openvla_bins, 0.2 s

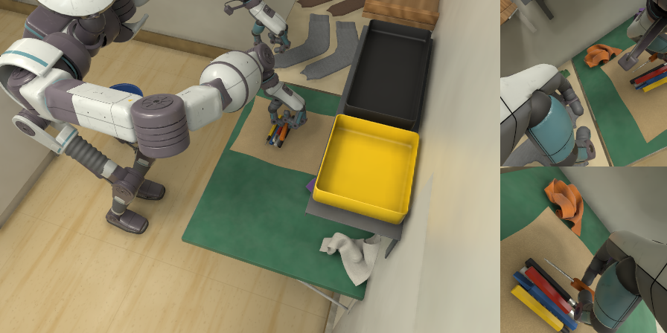R 118 -127 1369, -8 76 64, 95 25 -17, 1, tips 24 42 134, 27 71 136, 9 55 82. L 71 -400 1434, 2 57 82, -94 -26 20, 11, tips 24 -36 133, 26 -80 135, 9 -54 93. Base. Camera 1918, -1 -56 -83

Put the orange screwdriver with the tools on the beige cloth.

129 125 137 128 135 137 0 128 128 128 128 128 128 128 128 129 128 128 128 128 128 128 23 128 128 128 128 128 128 128 128 128 128 128 128
